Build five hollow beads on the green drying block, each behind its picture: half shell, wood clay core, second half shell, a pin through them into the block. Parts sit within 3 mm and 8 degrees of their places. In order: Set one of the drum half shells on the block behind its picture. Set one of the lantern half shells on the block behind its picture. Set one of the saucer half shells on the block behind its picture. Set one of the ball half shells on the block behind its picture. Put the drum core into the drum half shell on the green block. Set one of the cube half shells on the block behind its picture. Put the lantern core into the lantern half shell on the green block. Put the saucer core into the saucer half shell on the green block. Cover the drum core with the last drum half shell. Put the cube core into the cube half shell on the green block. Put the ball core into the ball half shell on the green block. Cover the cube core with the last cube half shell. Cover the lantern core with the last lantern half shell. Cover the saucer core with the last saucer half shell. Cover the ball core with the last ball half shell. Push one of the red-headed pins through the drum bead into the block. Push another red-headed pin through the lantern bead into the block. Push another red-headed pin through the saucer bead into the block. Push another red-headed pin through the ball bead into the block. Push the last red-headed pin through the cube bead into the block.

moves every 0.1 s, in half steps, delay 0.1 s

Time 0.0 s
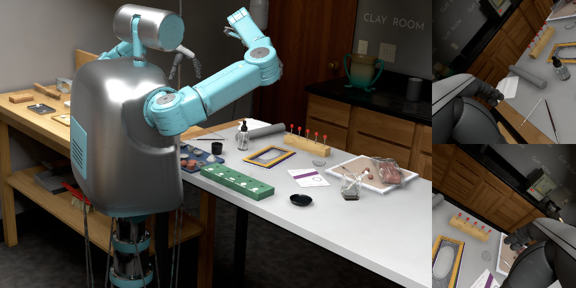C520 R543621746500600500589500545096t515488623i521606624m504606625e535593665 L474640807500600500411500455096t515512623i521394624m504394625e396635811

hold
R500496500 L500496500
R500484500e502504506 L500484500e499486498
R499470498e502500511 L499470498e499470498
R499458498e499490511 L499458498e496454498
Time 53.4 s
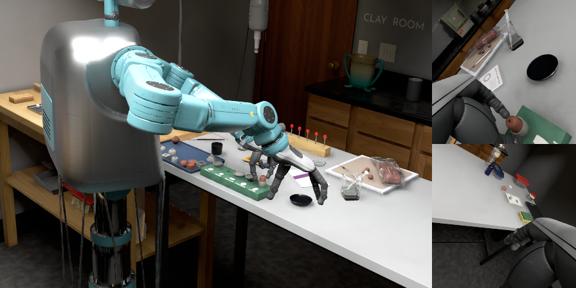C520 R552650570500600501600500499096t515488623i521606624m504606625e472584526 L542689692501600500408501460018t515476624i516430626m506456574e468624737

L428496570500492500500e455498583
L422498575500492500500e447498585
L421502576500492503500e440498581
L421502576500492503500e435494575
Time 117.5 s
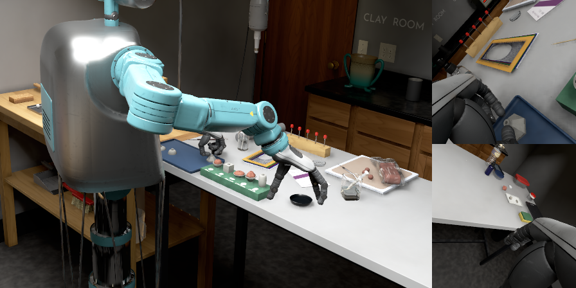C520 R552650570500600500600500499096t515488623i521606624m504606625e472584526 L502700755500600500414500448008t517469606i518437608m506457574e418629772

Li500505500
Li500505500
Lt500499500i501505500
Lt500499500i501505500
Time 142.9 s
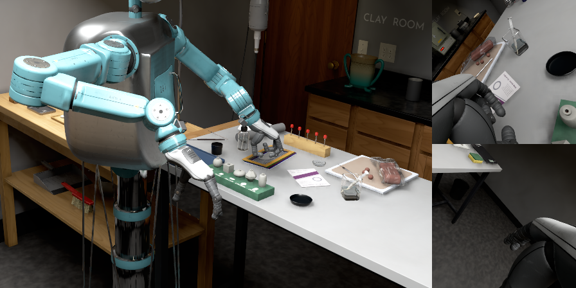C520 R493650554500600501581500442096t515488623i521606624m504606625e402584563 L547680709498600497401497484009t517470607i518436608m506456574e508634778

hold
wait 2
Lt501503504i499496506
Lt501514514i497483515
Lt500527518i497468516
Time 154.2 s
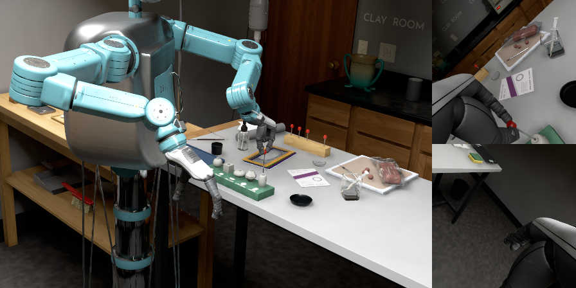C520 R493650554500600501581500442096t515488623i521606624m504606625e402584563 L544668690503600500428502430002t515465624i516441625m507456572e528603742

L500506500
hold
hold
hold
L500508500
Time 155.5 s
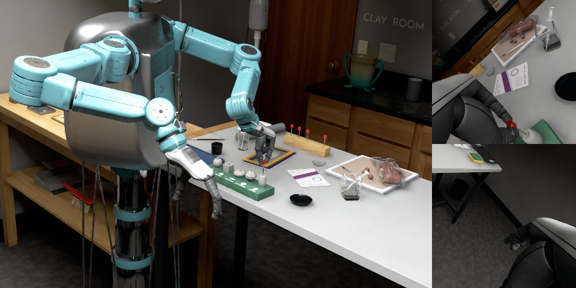C520 R493650554500600501581500442096t515488623i521606624m504606625e402584563 L544677690503600500428502430002t515465624i516441625m507456572e527608741

L500520500
L502516499
L502512499
hold
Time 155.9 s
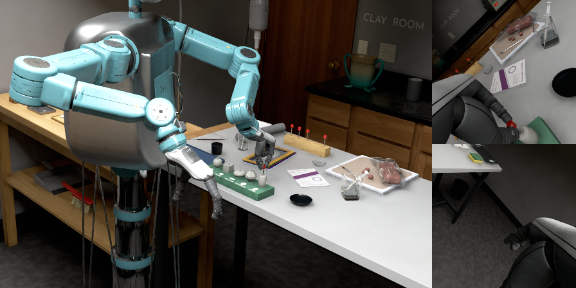C520 R493650554500600501581500442096t515488623i521606624m504606625e402584563 L544680690503600500428502430002t515465624i516441625m507456572e526610741

hold
hold
L500506500502500499500
L499512498503500500500
L499514498
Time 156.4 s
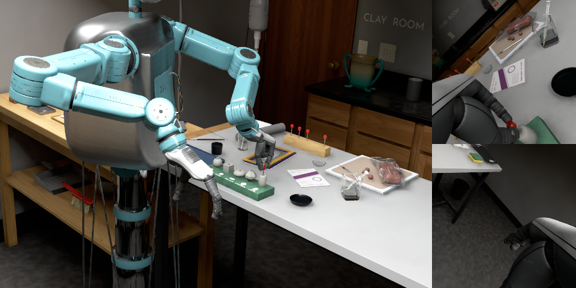C520 R493650554500600501581500442096t515488623i521606624m504606625e402584563 L544681690503600500428503430002t515465624i516441625m507456572e526611740

L502510499i500501500
L500506500t500499500
L500502500t500501500i500499500
Lt500502500i500499500
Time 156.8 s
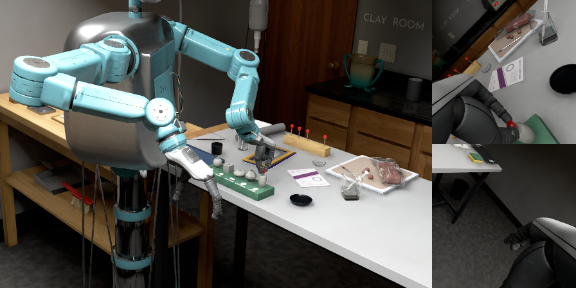C520 R493650554500600501581500442096t515488623i521606624m504606625e402584563 L544683690503600501428503430002t515466624i516441626m507456572e526612739

Lt500502500i500498500
Lt500503500i500497500
Lt500505500i499495500m500500501
hold
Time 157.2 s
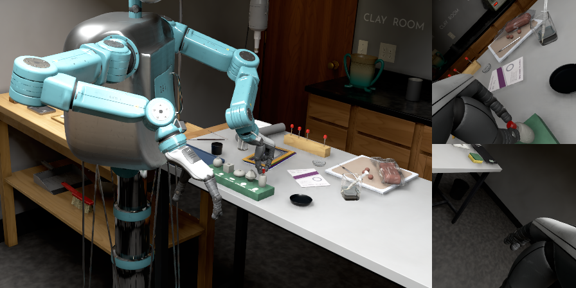C520 R493650554500600501581500442096t515488623i521606624m504606625e402584563 L544683690503600501428503430006t515468624i516439626m507456572e526612739

Lm500500502
hold
hold
hold
L500486500e504486499
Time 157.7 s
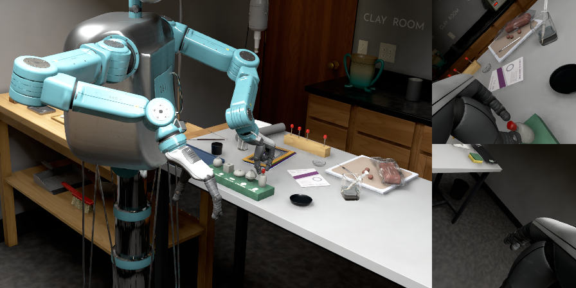C520 R493650554500600501581500442096t515488623i521606624m504606625e402584563 L544683690503600501428503430011t515472624i515435626m507456574e526612739

L504472505
L518462527500504500500
L536464551500506500500
L553476573500508500500
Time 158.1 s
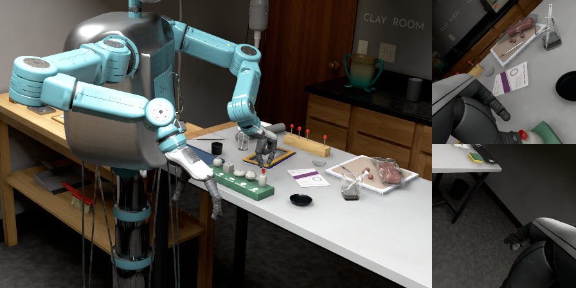C520 R493650554500600501581500442096t515488623i521606624m504606625e402584563 L548676695503600501427503432011t515472624i515435626m507456574e528606746

L563492586501510502500e506472584
L565500591500510503500e502468585
L567500590498510501500
L567498593500508500500
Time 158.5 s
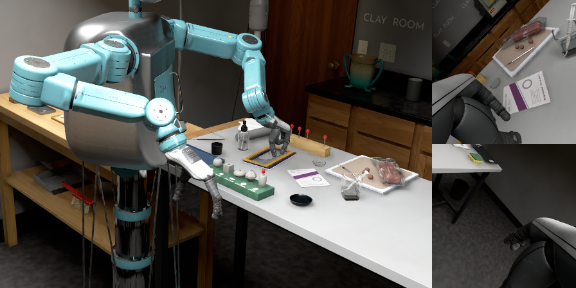C520 R493650554500600501581500442096t515488623i521606624m504606625e402584564 L561675713502600500422502437011t515472624i515435626m507456574e528600764

L567500593500508500500
L567500593500510500500
L565500591500510500500e481484561
L565500591500508500500e482482553
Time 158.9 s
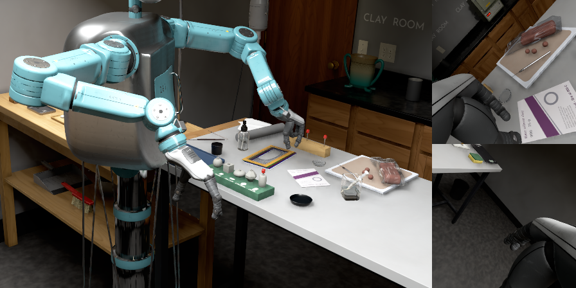C520 R493650554500600501581500442096t515488623i521606624m504606625e402584564 L575675733501600501418501443011t515472624i515435626m507456574e525598778

L567500590500508500500e483490544
L567500590500510500500e483494538
L565498591500510500500e485494531
L565500591500510500500
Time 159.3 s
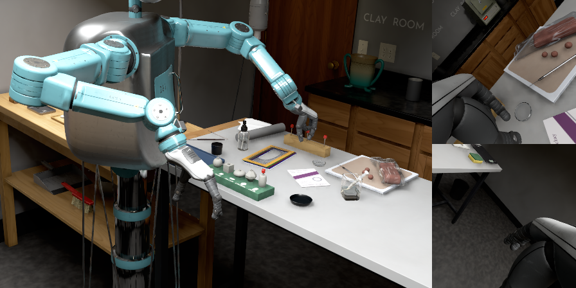C520 R493650554500600501581500442096t515488623i521606624m504606625e402584563 L589675752501600501414501448011t515472624i515435626m507456574e521595787

L565500591500510500500
L565500591500508500500
L566500589500508500500
L559502581499510498500
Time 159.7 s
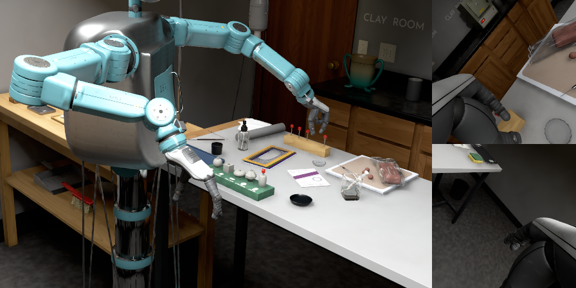C520 R493650554500600501581500442096t515488623i521606624m504606625e402584563 L602675771500600500411500454011t515472624i515435626m507456574e520597788

L550506568500510500500
L533512545500510500500
L518518524502508499500
L506514510502506499500
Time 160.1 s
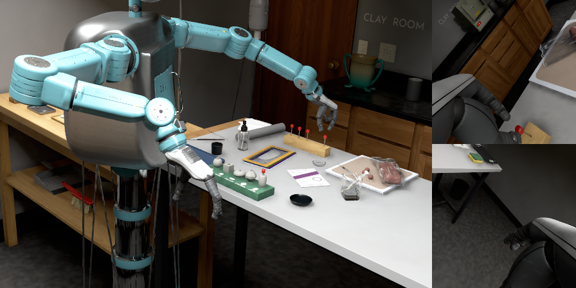C520 R493650554500600501581500442096t515488623i521606624m504606625e402584563 L610677781500600500408500460011t515472624i515435626m507456574e521602785

hold
L500500500
hold
hold
L500514500
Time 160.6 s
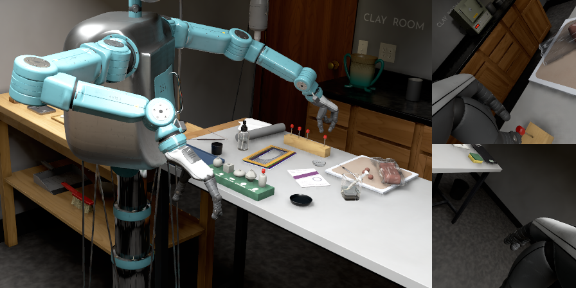C520 R493650554500600501581500442096t515488623i521606624m504606625e402584563 L610678782500600500408500461011t515472624i515435626m507456574e521602784

L500526500
L500532500
L500524500
L500516500
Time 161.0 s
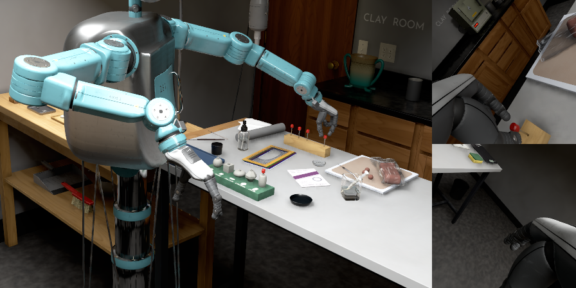C520 R493650554500600501581500442096t515488623i521606624m504606625e402584563 L610684782500600500408500461011t515472624i515435626m507456574e521606782

L500504500
hold
Lt500496500i501504500
Lt500494500i501506500
